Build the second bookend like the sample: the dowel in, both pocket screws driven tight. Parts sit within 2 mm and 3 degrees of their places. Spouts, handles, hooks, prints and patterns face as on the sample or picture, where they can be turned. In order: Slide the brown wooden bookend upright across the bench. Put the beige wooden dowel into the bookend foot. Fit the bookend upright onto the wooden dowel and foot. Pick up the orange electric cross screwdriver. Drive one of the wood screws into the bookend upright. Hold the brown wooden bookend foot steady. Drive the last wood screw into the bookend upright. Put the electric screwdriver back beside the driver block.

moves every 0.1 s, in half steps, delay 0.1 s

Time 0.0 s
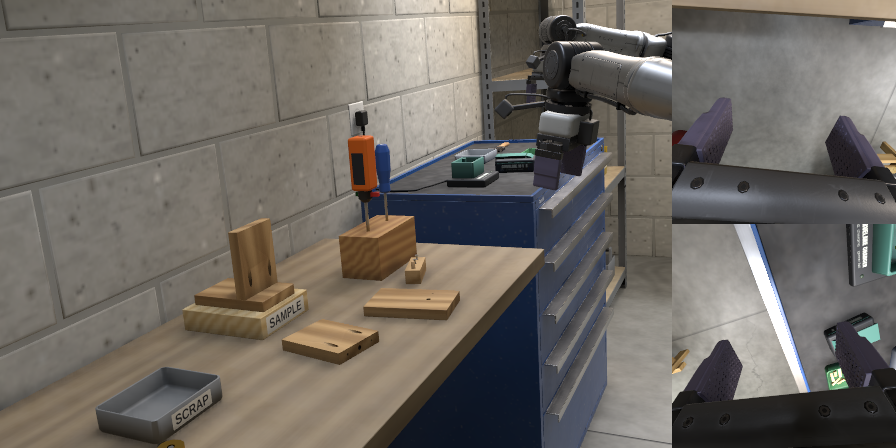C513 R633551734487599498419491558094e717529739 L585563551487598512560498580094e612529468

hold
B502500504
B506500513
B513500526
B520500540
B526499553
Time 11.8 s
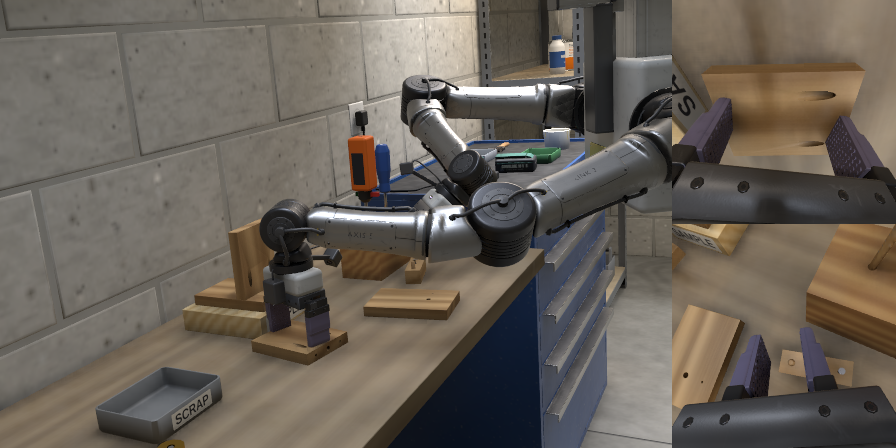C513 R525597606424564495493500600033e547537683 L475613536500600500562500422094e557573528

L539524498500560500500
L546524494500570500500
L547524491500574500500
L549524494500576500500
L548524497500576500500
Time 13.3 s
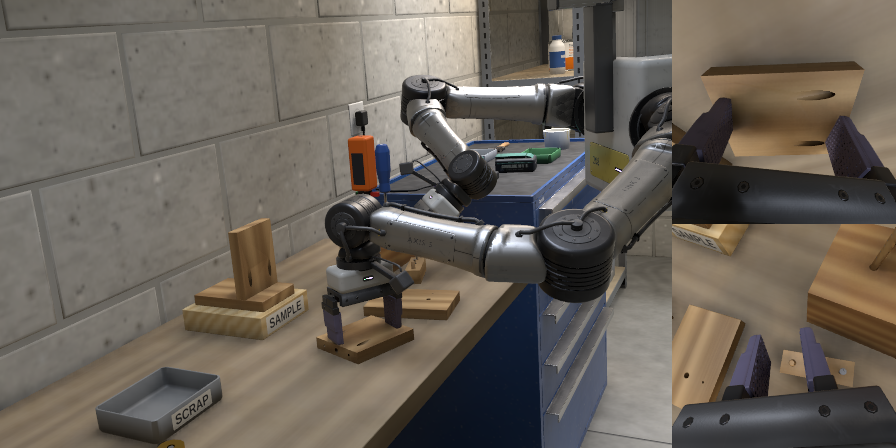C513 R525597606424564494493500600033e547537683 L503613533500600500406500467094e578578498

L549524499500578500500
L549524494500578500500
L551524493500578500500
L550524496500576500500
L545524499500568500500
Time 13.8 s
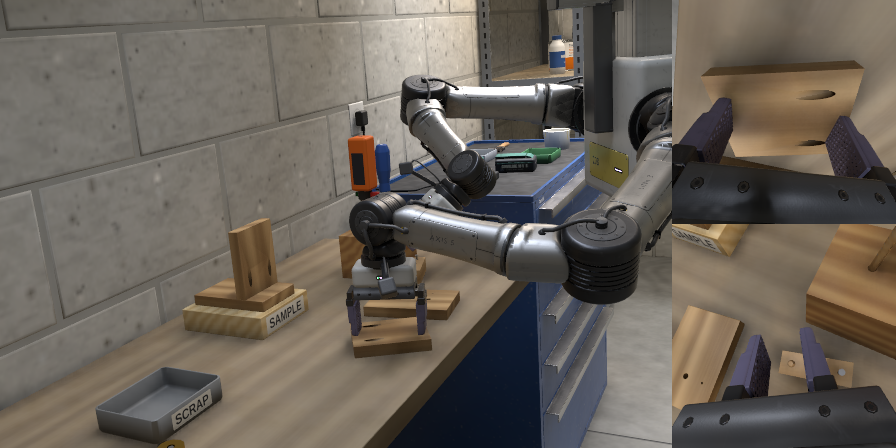C513 R525597606424564494493500600033e547537683 L514613532500600500405500533094e584577490

L539524501500560500500
L532524498500544500500
L524524501500530500500
L517524501500516500500
hold
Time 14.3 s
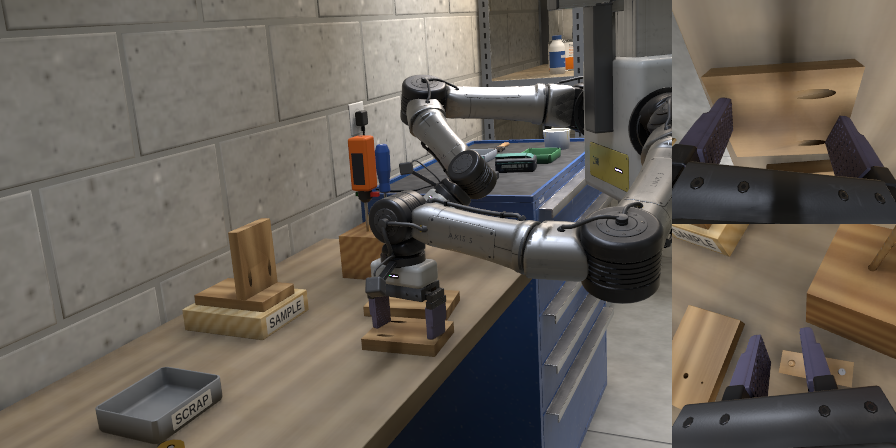C513 R525597606424564495493500600033e547537683 L519613532500600500425500567094e588576488

hold
hold
L517524496
L522524493
L533524488500504500500
L542522484
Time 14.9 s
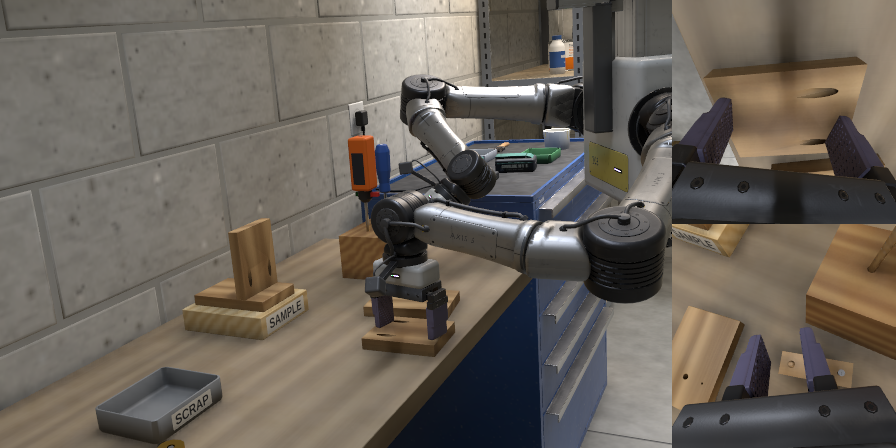C513 R525597606423564495493500600033e547537683 L520613532500600500426500567094e588576487

L546522482500504500500
L546520482500504500500
R504504502 L540516484500504500500
R506510501500500500490 L536508486
R503518501 L526496492501502502500
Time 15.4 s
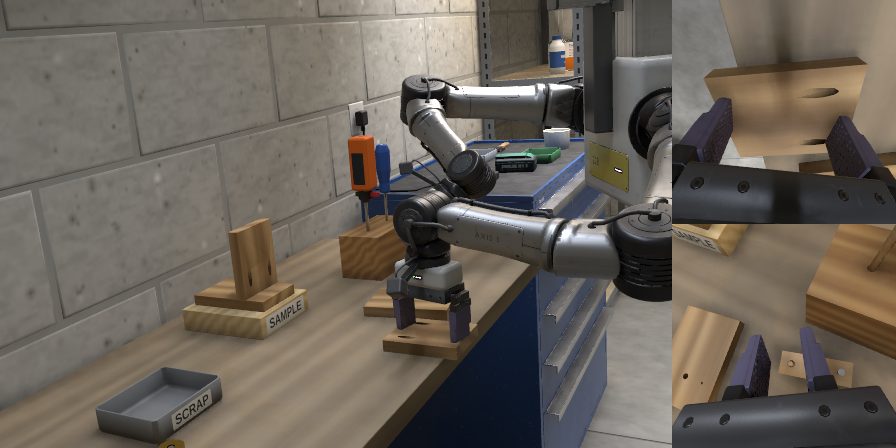C513 R525598606424564495493500600033e547537683 L530613526500600500428500570094e597573480

R501524502 L517482496503500505500
R500530500 L511466495512498514500
R500532500 L515462490518496524460
R502530499 L526468485527494537460
R502524499 L534476483535492546460
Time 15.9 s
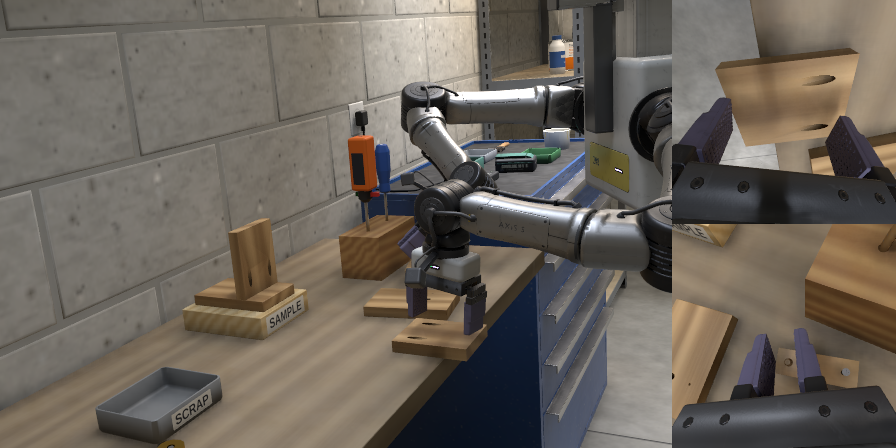C513 R525603606423564495493500600023e547542683 L533608525491599507428489569094e605570476

R500514500 L536480481538492551500
R500508500500500500477 L536484481541492555500
L534490483541492555460
L534498483541492552500
L532506484541492552500e571436499
